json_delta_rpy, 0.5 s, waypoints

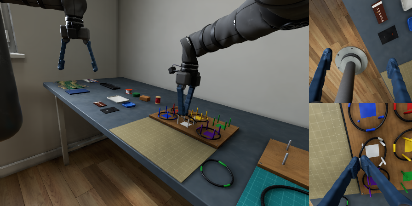R 632 -104 78, 0 0 -100, 97 -23 0, 2. L 480 338 210, 1 0 -100, 64 -77 1, 124. Camera 58 -290 301, 83 47 -31, 51 -86 8

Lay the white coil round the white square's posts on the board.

{"right": {"position": {"x": -11.2, "y": 2.5, "z": -37.5}, "rotation": {"roll": -0.1, "pitch": 0.0, "yaw": -0.1}, "grip": 0.10}, "left": {"position": {"x": 0.0, "y": 0.1, "z": 0.0}}}
